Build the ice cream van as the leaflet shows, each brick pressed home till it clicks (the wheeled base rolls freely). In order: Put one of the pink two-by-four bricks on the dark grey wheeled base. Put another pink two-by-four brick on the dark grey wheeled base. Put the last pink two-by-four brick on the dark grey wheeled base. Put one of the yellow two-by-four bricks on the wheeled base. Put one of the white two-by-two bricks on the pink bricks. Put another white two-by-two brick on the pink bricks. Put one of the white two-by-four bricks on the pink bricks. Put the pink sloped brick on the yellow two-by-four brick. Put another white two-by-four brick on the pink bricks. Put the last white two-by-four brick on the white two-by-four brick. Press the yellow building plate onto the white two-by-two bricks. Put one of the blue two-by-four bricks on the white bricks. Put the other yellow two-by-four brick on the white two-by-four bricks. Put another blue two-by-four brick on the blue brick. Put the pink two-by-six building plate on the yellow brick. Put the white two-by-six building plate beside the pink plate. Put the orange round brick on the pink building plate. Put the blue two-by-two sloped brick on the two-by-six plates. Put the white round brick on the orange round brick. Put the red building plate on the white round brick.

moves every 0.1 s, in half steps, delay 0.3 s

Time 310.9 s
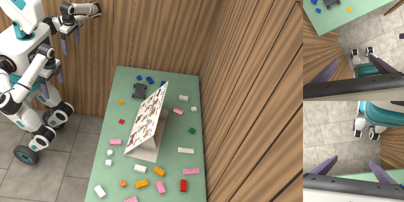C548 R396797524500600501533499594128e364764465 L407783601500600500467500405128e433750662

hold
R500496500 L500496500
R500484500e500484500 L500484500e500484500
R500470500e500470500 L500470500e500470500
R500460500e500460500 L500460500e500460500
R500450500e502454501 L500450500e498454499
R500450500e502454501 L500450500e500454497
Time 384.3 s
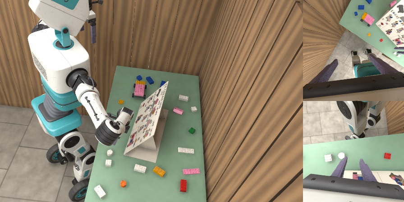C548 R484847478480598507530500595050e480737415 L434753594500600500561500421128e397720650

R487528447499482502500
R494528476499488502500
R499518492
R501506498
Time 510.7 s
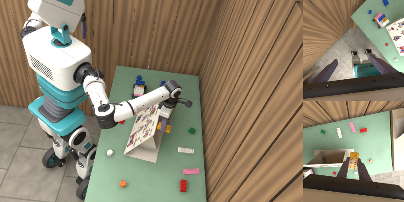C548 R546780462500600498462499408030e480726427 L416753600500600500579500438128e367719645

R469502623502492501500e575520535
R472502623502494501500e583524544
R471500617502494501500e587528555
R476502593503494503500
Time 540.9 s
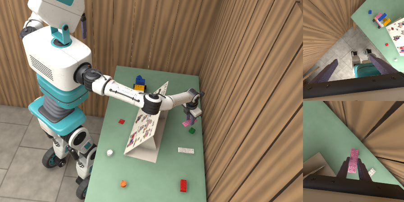C548 R596837520516598512558500419031e528748469 L416753600500600500579500438128e367720645

R496480622501476498500
R493480623501476498500
R480480619500478500500
R461480614500478500500
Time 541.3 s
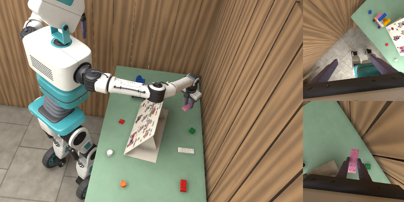C548 R596832548514598514571500430031e533748488 L416753600500600500579500438128e367720645

R432484592501478498500
R405488566501478498500
R387494541500478500500
R380498524502478501500
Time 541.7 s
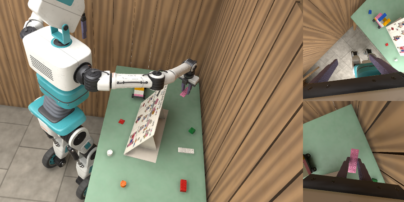C548 R591828575511598517583500444031e532748510 L416753600500600500579500438128e367720645

R376500516500476503500
R373498513500476503500
R373498513499478502500e500484494
R375500515499478502500
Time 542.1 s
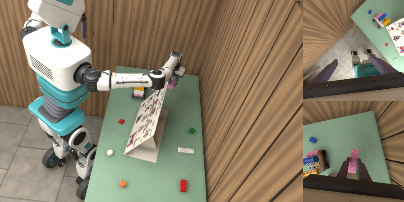C548 R567826586510598519591499459031e533745505 L416753600500600500579500438128e367720645

R374502516500478503500
R378504514500478503500
R393512512499480502500
R414522511499482502500
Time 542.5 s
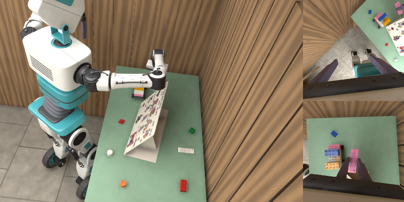C548 R539825589506598520597499476031e533742503 L416753600500600500579500438128e367720645

R447532507500488503500
R477534502500494503500
R494522500
hold
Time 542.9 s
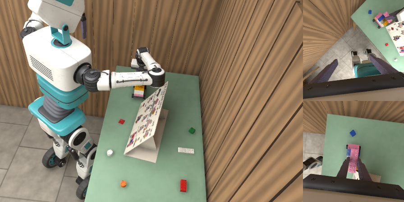C548 R515828592502598520600499491031e532743508 L416753600500600500579500438128e367720645

hold
hold
hold
hold
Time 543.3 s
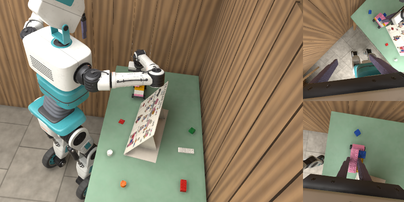C548 R512833593501598521600501493031e532745510 L416753600500600500579500438128e367720645

hold
R503502497
R504502495500502500500
R503504497
R500506500
R499508502
R500508500
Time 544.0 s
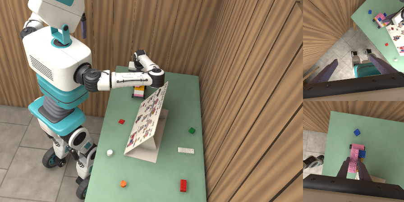C548 R513833592501598521600501493031e532745509 L416753600500600500579500438128e367720645

hold
hold
hold
hold
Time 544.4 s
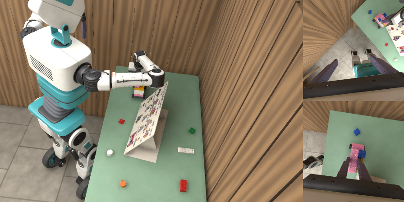C548 R513835592501598521600501493031e532746510 L416753600500600500579500438128e367720645

hold
R500510500
R500520500
R500528497
R500534494
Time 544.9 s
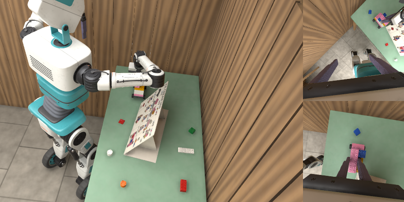C548 R513835592501598521600501493031e532746509 L416753600500600500579500438128e367720645

R499534492
R499528492
R499518492e500496503
R499506492e500494503
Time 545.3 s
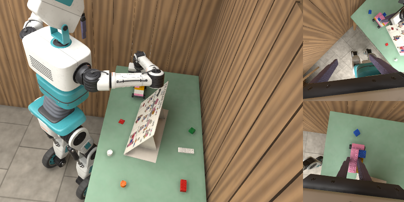C548 R513835593501597522600500493031e532747510 L416752599500600500579500438128e367720645

R500502494
hold
hold
hold
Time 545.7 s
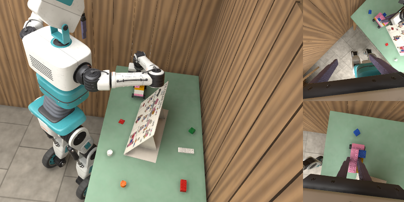C548 R513835593501598522600500493031e532746510 L416753600500600500579500438128e367720645

hold
R498504499497500500514
hold
hold
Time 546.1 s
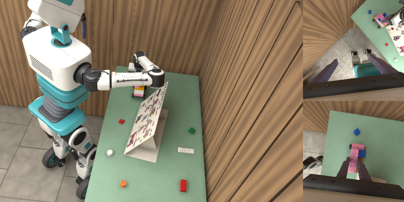C548 R513835592501598521600500493031e532746510 L416753600500600500579500438128e367720645

hold
R501502498
hold
hold
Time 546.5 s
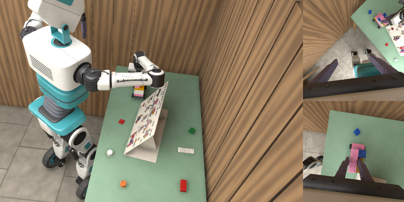C548 R513836592501598521600500493045e532746510 L416753600500600500579500438128e367720645

hold
R500478500
R503452497
R512428486
R522410471497500500540
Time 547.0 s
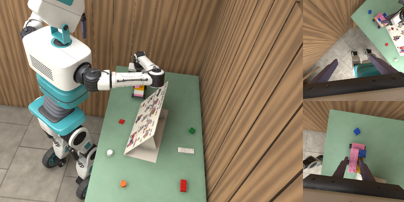C548 R513836592501598520600500493045e532746510 L416753600500600500579500438128e367720645

R531400458494500500540
R535398449494500500540
R538398446494498500540e495464444
R541400443494498500540e492466444
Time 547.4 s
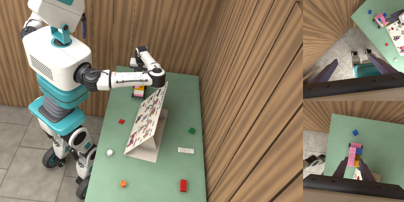C548 R515821589501598520600500493045e533740504 L416753600500600500579500438128e367720645

R548410434494500500537
R557424423
R565444414494500500500
R569464406
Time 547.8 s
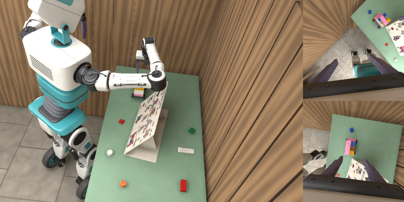C548 R524798577501599517600500493085e532733491 L416753600500600500579500438128e367720645

R573482402494500500500
R574494400494500500500
R575500399494500500500
R574502397494500500500
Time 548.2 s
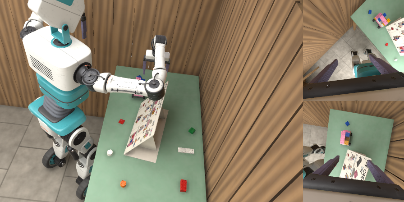C548 R537785558501599515600500494114e529734475 L416753600500600500579500438128e367720645

R574502397493500499500
R575502399
R574506400496500499500
R571516400494500498500
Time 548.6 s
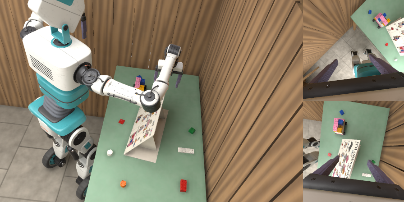C548 R553784536500599512600501494114e525740462 L416753600500600500579500438128e367720645

R569536406494500498500
R564558415494500500500
R554582430496500499500
R543600442494500498500
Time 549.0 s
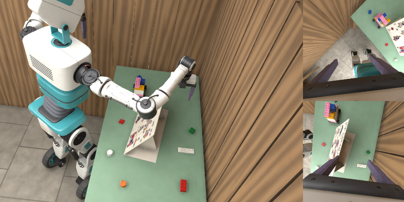C548 R569785513500600509600501494114e521743456 L416753600500600500579500438128e367720645

R536610452494500498500
R531614458496500499500
R529616459496500499500
R529616459
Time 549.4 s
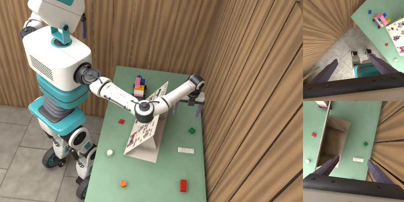C548 R581802497499600506600501495114e519746453 L416753600500600500579500438128e367720645

R529614462497500497500
R527610465497500497500e525504542 Le500500500
R522600471497498497500
R521584476
